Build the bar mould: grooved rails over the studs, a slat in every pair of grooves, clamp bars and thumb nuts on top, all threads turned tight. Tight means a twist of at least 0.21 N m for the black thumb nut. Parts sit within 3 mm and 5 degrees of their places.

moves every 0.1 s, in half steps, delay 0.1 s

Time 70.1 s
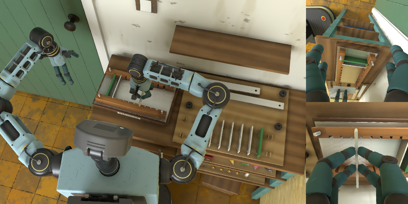C565 R482819413501600500404501527000t519491630i519508631m481508631r481492631e550766380 L407807436524597498506500600112t519566631i519434631m481434631r481566631e356771372

R395526559e382514532
R417538548503502501500
R447546530
R471544515
R489530506
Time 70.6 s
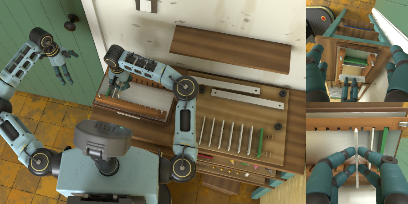C565 R461824425501600499404501529000t519491630i519508631m481508631r481492631e527769387 L407807436524597498506500600112t519566631i519434631m481434631r481566631e355771372

hold
hold
hold
hold
hold
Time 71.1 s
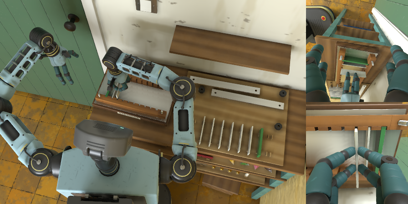C565 R459828426500600500404500529000t519491630i519508631m481508631r481492631e525771388 L407807436524597498506500600112t519566631i519434631m481434631r481566631e355771372

hold
R505500496
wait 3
R502498499
hold
hold
R501504496
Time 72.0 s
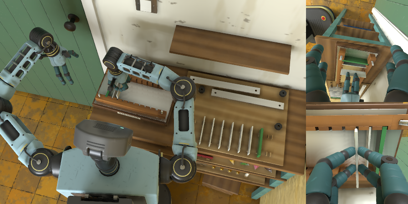C565 R459828426500600500404500529000t519491630i519508631m481508631r481492631e526771388 L407807436524597498506500600112t519566631i519434631m481434631r481566631e355771372

R501508496503502501500
R501510496
R501510497
R501510497
R501510497
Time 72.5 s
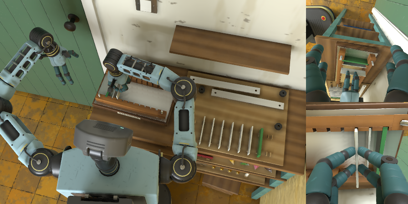C565 R459830426500600501404500530000t519491630i519508631m481508631r481492631e526772388 L407807436524597498506500600112t519566631i519434631m481434631r481566631e355771372

hold
R501504497
R501500497
hold
hold
R501510497
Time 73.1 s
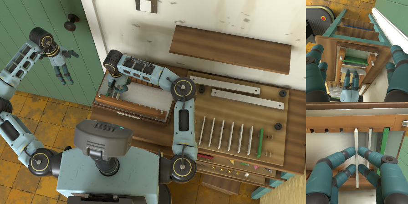C565 R459832426500600501404500530000t519491630i519508631m481508631r481492631e526772388 L407807436524597498506500600112t519566631i519434631m481434631r481566631e355771372

R501522497
R501532497
R501534497t500505498i500491496m500491496r500509496
R504526499t500502499i500497499m500497499r500503499
Rt500499500i500501500m500501500r500499500
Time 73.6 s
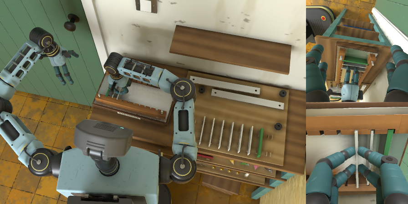C565 R459837426500600501404500530001t519491630i519508631m481508631r481491631e526775388 L407807436524597498506500600112t519566631i519434631m481434631r481566631e355771372

Rt500497500i500503500m500503500r500497500
R501498497t500496500i500504500m500504500r500496500
R501484497
R503468497i500504500m500504500r500497500e499482498
R512448492t500499500e511468494
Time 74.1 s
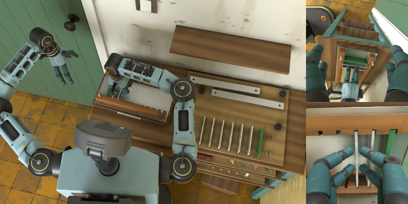C565 R459836426500600501404500530010t519487630i519513631m481513631r481487631e526775388 L407807436524597498506500600112t519566631i519434631m481434631r481566631e355771372

R528440483t500499501r500498500
R555444468498498501500
R584454454t500499500i500501500
R606470443
R616482437498498501500
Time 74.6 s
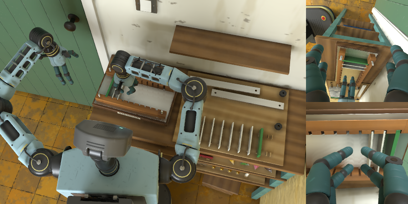C565 R471825419499600501404499529013t519485631i519515631m481515631r481485631e541768385 L407807436524597498506500600112t519566631i519434631m481434631r481566631e356771372

R622492434497496499500e620494449
R623498433
R623500433
R622502434497498499500
R622504434
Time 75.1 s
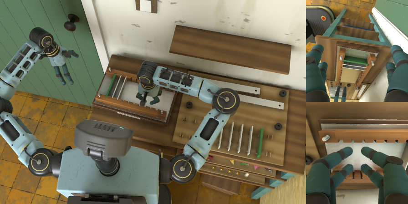C565 R497824406499600501404498527014t519485631i519515631m481515631r481485631e566769371 L407807436524597498506500600112t519566631i519434631m481434631r481566631e355771372

R622506434495496497500
R622508434
R622510434
R622512434497498497500
R620514434
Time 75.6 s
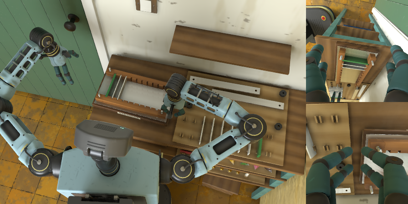C565 R521826393499600500403499525014t519485631i519515631m481515631r481485631e582774352 L407807436524597498506500600112t519566631i519434631m481434631r481566631e356771372

R618518435499496498500
R614524436
R601536442
R582546453499498496500
R553550468
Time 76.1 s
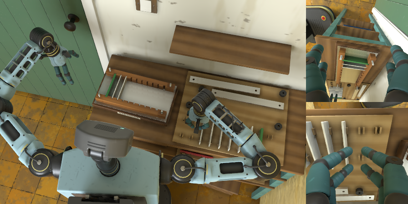C565 R545831380499600500403499523014t519485631i519515631m481515631r481485631e591781322 L407807435524597498506500600112t519566631i519434631m481434631r481566631e356771372

R528546483e496514468
R512530492
hold
hold
hold
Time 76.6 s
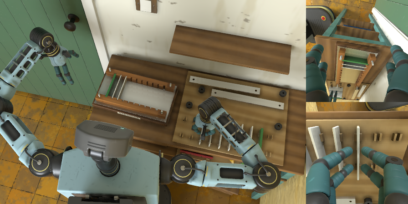C565 R550838378500600500403500523014t519485631i519515631m481515631r481485631e591784313 L407807436524597498506500600112t519566631i519434631m481434631r481566631e356771373

hold
hold
R497500499
hold
hold
R497498499
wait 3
R499508496
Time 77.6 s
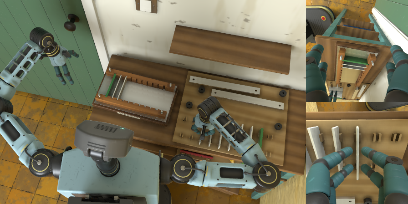C565 R550838378500600500403501523014t519485631i519515631m481515631r481485631e591784313 L407807436524597498506500600112t519566631i519434631m481434631r481566631e356771373

R499518496
R496524495
R497524497t500504500i500495500m500495500r500505500
R497518497
R499510498t500504500i500495500m500495500r500505500
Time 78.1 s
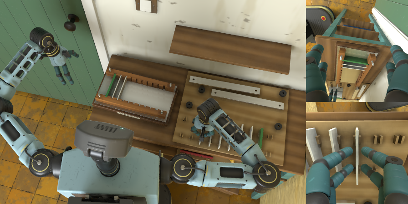C565 R549842377500600499403501523010t519487631i519513631m481513631r481487631e591784313 L407807436524597498506500600112t519566631i519434631m481434631r481566631e356771373

Rt500504500i500495500m500495500r500505500
Rt500504500i500495500m500495500r500505500
Rt500504500i500499500m500499500r500501500
R499498498t500502499i500495498m500495498r500505498
R499486498t500505497i500490495m500490495r500510495
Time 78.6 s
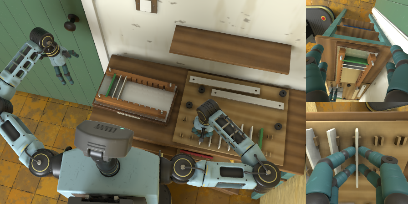C565 R549843377500600500403500523002t519491631i519509632m481509632r481491632e591784313 L407807436524597498506500600112t519566631i519434631m481434631r481566631e356771373

R499468498t500507496i500486493m500486493r500514493
R494448502
R487434504
R464432518502502499500
R437436533
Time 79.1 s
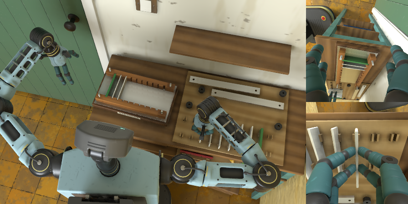C565 R548836377501600500403501523000t519492630i519508631m481508631r481492631e591784314 L407807436524597498506500600112t519566631i519434631m481434631r481566631e356771373

R413446549500502500500
R397456558500502500500e479452639
R389466561
R385472560
R385476560501502502500
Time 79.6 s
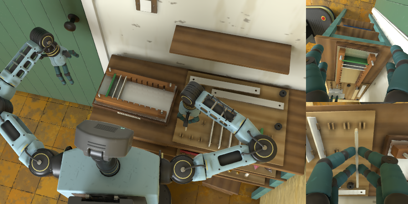C565 R529824389502600500403502524000t519492630i519508631m481508631r481492631e586774344 L407807436524597498506500600112t519566631i519434631m481434631r481566631e356771372

R384480563
R384482563e418466612
R384486563503502501500e411470602
R384488563e403472592
R384492563503504503500
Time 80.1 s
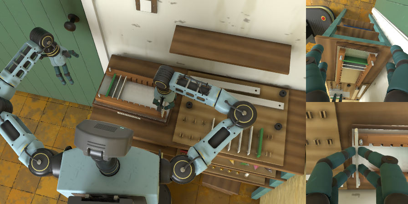C565 R504820403502600500403502526000t519492630i519508631m481508631r481492631e568767369 L407807436524597498506500600112t519566631i519434631m481434631r481566631e356771372

R384494564
R384498564
R386504564501502502500
R389512561
R403524552e398512535
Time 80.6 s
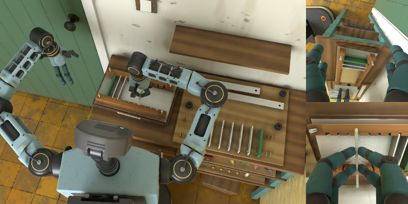C565 R479819417501600499404502528000t519492630i519508631m481508631r481492631e543766383 L407807436524597498506500600112t519566631i519434631m481434631r481566631e356771372

R423536541503502503500e417516524
R452542526
R477542514
R493530504
hold
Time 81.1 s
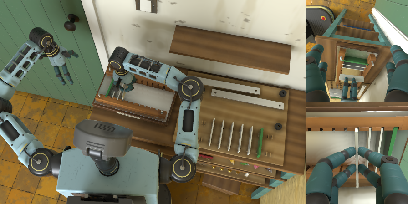C565 R465827424500600499404501529000t519492630i519508631m481508631r481492631e532770387 L407807436524597498506500600112t519566631i519434631m481434631r481566631e355771372

R502504499
hold
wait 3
R503498497
hold
hold
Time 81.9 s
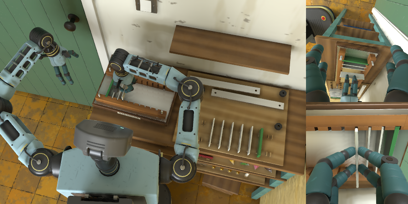C565 R465828424500600500404500529000t519492630i519508631m481508631r481492631e532770387 L407807436524597498506500600112t519566631i519434631m481434631r481566631e355771372

R504498499
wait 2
R501500497
R501504496502500499500
R501508496
R501510496
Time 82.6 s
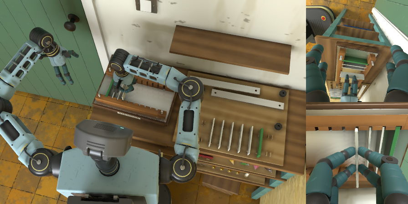C565 R465829424500600500404500529000t519492630i519508631m481508631r481492631e532770387 L407807436524597498506500600112t519566631i519434631m481434631r481566631e355771372

R501512497
R501512497
R501510497
R501506497
hold
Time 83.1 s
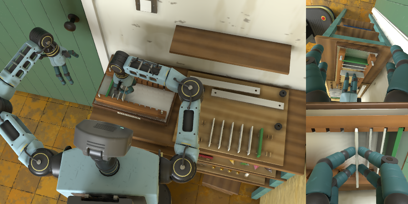C565 R465831424500600500404500529000t519492630i519508631m481508631r481492631e532771387 L407807436524597498506500600112t519566631i519434631m481434631r481566631e355771372

hold
hold
R504512499
R504524499
R501534497
R501534497t500505498i500491496m500490495r500510495
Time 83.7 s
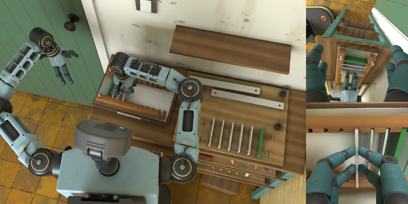C565 R465834424500600500404500529000t519492630i519508631m481508631r481492631e532772387 L407807436524597498506500600112t519566631i519434631m481434631r481566631e355771372

R501524497502500499500t500502500i500497499m500497499r500503499
Rt500499500i500501500m500501500r500499500
R501504497t500497500i500503500m500503500r500497500
R501498497t500496500i500504500m500504500r500496500
R501484497t500497500
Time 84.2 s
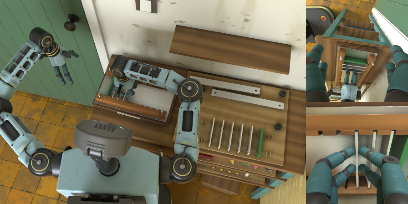C565 R465838424501600501404501529005t519489631i519510631m481510631r481490631e532774387 L407807436524597498506500600112t519566631i519434631m481434631r481566631e355771372

R503466497t500498500i500504500m500504500r500496500
R514448491t500498500e511472494
R530440482e530464488
R561442468
R590454452498498501500
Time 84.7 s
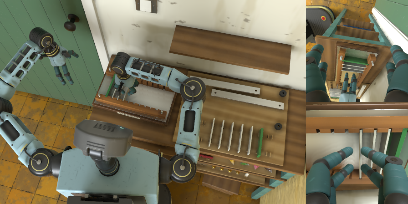C565 R468830422501600501404500529013t519486631i519514631m481515631r481485631e535771386 L407807436524597498506500600112t519566631i519434631m481434631r481566631e356771372

R612470443
R622484436
R626492434497498499500e618500435
R626498434e611504427
R626500434496498499500e607510415
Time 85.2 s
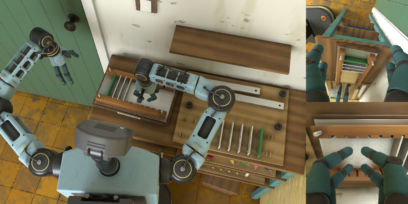C565 R492824410500600502404499527013t519485631i519515631m481515631r481485631e558768377 L407807436524597498506500600112t519566631i519434631m481434631r481566631e356771372

R625504433496498499500e602516404
R625504433
R625506433497496499500
R625506433
R626508434
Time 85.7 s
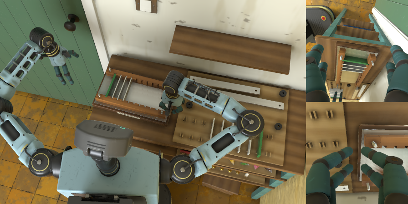C565 R519825397499600501403499526013t519485631i519515631m481515631r481485631e580771355 L407807436524597498506500600112t519566631i519434631m481434631r481566631e356771372

R626510434497498497500
R624512435497498497500
R623518433
R620524434497498497500
R605536441
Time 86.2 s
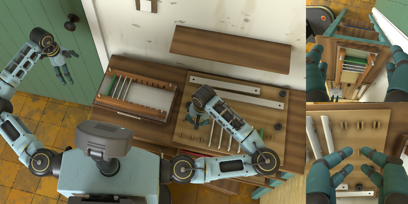C565 R545828383499600500403499524013t519485631i519515631m481515631r481485631e591781325 L407807436524597498506500600112t519566631i519434631m481434631r481566631e356771372

R585544452499498496500e488532405
R557550467
R532546481
R512532492
hold
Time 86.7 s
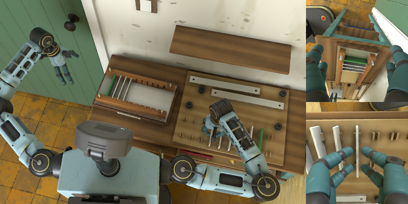C565 R560838375500600500403500523013t519485631i519515631m481515631r481485631e589787304 L407807436524597498506500600112t519566631i519434631m481434631r481566631e356771373

hold
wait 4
R497498499
hold
hold
hold
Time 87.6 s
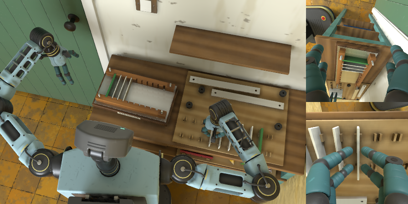C565 R560838375501600500403501523013t519485631i519515631m481515631r481485631e589787305 L407807436524597498506500600112t519566631i519434631m481434631r481566631e356771373

R497508497
R494516496
R494524496501500502500
R497526497t500504500i500495500m500495500r500505500
R499520498
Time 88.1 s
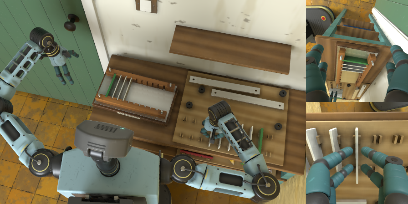C565 R559841375500600500403500523013t519486631i519515631m481515631r481485631e589787304 L407807436524597498506500600112t519566631i519434631m481434631r481566631e356771373

Rt500504500i500495500m500495500r500505500
Rt500504500i500495500m500495500r500506500
R499500498t500504500i500495500m500495500r500505500
Rt500501500i500499499m500499499r500501499
R499498498t500502498i500494497m500494497r500506497
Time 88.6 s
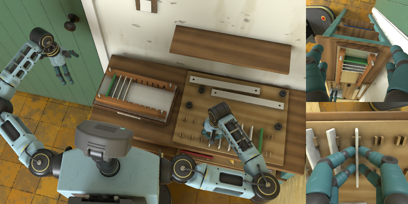C565 R559843375500600500403500523002t519491631i519509632m481509632r481491632e589786304 L407807436524597498506500600112t519566631i519434631m481434631r481566631e356771373

R499484498t500506497i500489495m500490495r500511495
R497466499t500508497i500487494m500487494r500514494
R494446500t500507497r500513494
R485434507
R461432521
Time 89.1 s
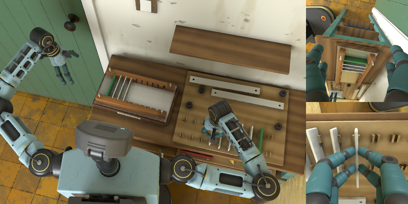C565 R558836375500600500403500523000t519492630i519508631m481508631r481492631e589786305 L407807436524597498506500600112t519566631i519434631m481434631r481566631e356771373

R434438538
R407448551500502500500
R392460558
R383468561e485452643
R381474561501502502500e470450644
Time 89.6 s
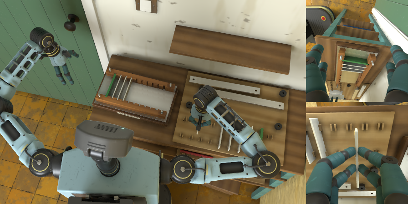C565 R540825386501600500403501524000t519492630i519508631m481508631r481492631e590779329 L407807436524597498506500600112t519566631i519434631m481434631r481566631e356771373

R379478562e457448640
R379482562501504502500
R380484564
R378486564
R378488564503502501500
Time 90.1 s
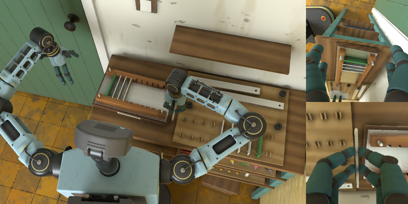C565 R515821400501600499403501526000t519492630i519508631m481508631r481492631e578770358 L407807436524597498506500600112t519566631i519434631m481434631r481566631e356771372

R377490562e405472598
R379492562
R379494562503502503500
R380500564
R383508561503504503500
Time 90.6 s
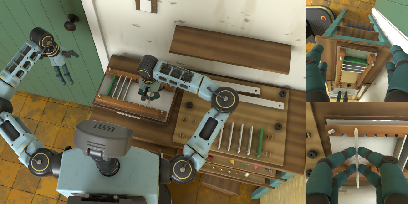C565 R491819412501600499404501527000t519492630i519508631m481508631r481492631e560765375 L407807436524597498506500600112t519566631i519434631m481434631r481566631e356771372

R398524554e398508548
R417534543
R448542527
R473542515
R491530505
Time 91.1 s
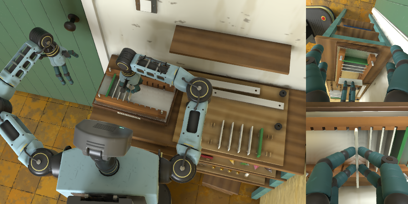C565 R472825422501600499404501528000t519492630i519508631m481508631r481492631e540767385 L407807436524597498506500600112t519566631i519434631m481434631r481566631e355771372

hold
hold
hold
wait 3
R505500496
hold
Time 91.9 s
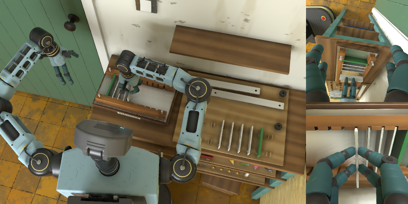C565 R471828423500600500404500528000t519492630i519508631m481508631r481492631e539769385 L407807436524597498506500600112t519566631i519434631m481434631r481566631e355771372

hold
hold
hold
R501500497500502500500
R499506498
R499510496502504499500
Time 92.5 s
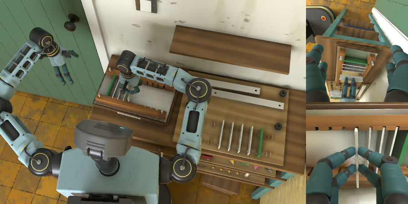C565 R472828422500600500404500529000t519492630i519508631m481508631r481492631e539769385 L407807436524597498506500600112t519566631i519434631m481434631r481566631e355771372

R499512496
R501510497
R501510497500500500500
R502508499
hold
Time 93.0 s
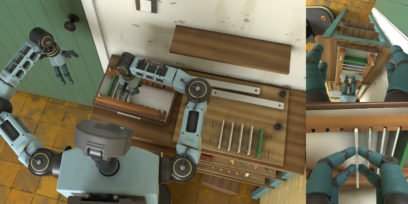C565 R471831422500600500405500530000t519492630i519508631m481508631r481492631e539770386 L407807436524597498506500600112t519566631i519434631m481434631r481566631e355771372

hold
hold
R501512497
R501524497
R501534497
R503534497t500505498i500491496m500490496r500509496
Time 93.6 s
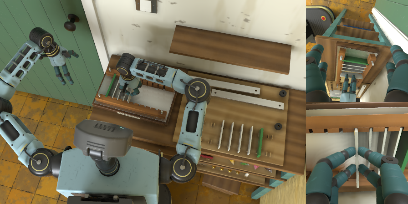C565 R471834422500600501405500530000t519492630i519508631m481508631r481492631e539772386 L407807436524597498506500600112t519566631i519434631m481434631r481566631e355771372

R503524497t500502500i500497499m500497499r500503499
R501512497t500499500i500501500m500501500r500499500
R501504497t500497500i500503500m500503500r500497500
R501498497t500496500i500504500m500504500r500496500
R501484497t500497500e497488499
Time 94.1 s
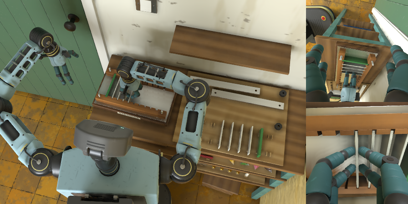C565 R471838422500600501405500530004t519490631i519510631m481510631r481490631e539774386 L407807436524597498506500600112t519566631i519434631m481434631r481566631e355771372

R503464497t500498500i500504500m500503500r500496500
R516446491t500498500
R534438481m500502500
R565444467
R594458453500498500500
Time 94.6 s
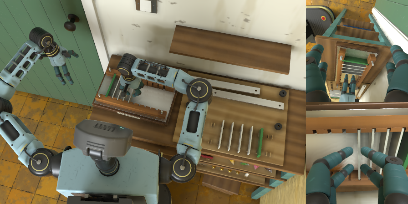C565 R473831421500600501405500530012t519486631i519514631m481514631r481486631e541770385 L407807436524597498506500600112t519566631i519434631m481434631r481566631e355771372

R618472441e610486444
R629486436497496499500
R630494433
R630500433
R630502433497498499500
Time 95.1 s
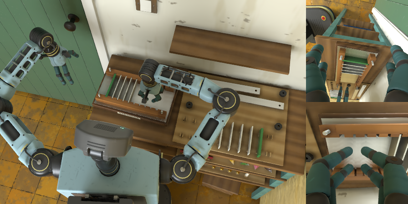C565 R497825410500600501404499528013t519485631i519515631m481515631r481485631e564768372 L407807436524597498506500600112t519566631i519434631m481434631r481566631e356771372

R629504431
R629504431497496499500e580526382
R630506433e570530372
R628506434497496499500
R628508434
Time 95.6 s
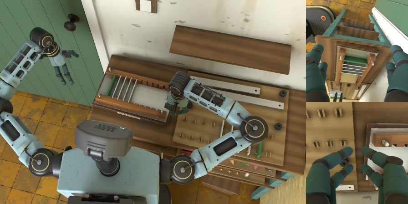C565 R527825394499600501403499526013t519485631i519515631m481515631r481485631e587775341 L407807436524597498506500600112t519566631i519434631m481434631r481566631e356771372

R628510434497498497500
R630512433497498497500
R627516432497498497500
R624522435e488546378
R611534441499498496500
